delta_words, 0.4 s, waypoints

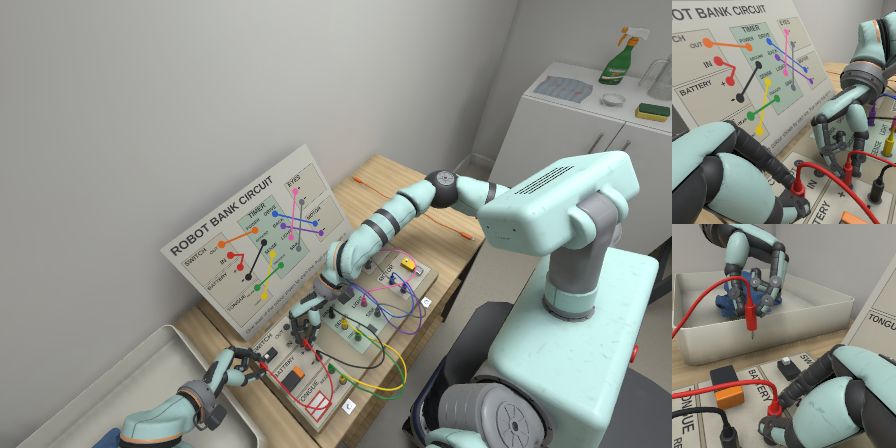R -124 665 223, 1 73 -68, -100 0 -1, 0, tips 14 31 104, 13 49 105, 6 37 56. L -201 610 162, 62 77 16, 25 0 -97, 2, tips 13 -28 105, 14 -49 105, 5 -37 55. Base. Camera 1568, -7 77 64, 100 9 0

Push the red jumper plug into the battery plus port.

R right 2 down 6 near 1 cw 14 open 1t502523489i505477488m500500498 L right 0 tipaway 0 close 2t500494499i500505499m500500500 B500500500
